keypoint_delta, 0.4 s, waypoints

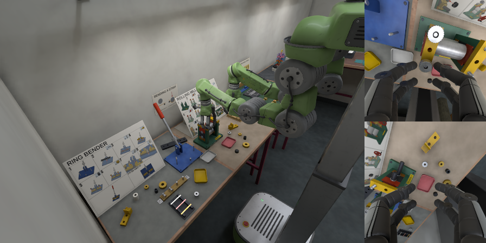R 268 640 983, -4 99 -15, 97 0 -26, 36, tips 18 -26 146, 18 26 147, -18 26 147, -18 -26 146. L 118 675 892, 14 99 -8, 53 0 85, 30, tips 18 23 147, 18 -23 146, -18 -23 147, -18 23 146. Base. Camera 841, -4 58 82, 100 7 0

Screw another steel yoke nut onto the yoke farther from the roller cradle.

R500500500496500501505500498t500500500i500500499m500499500r500500500 L500500499460500536545500527t500500500i500500500m500500500r500499500 B500500500
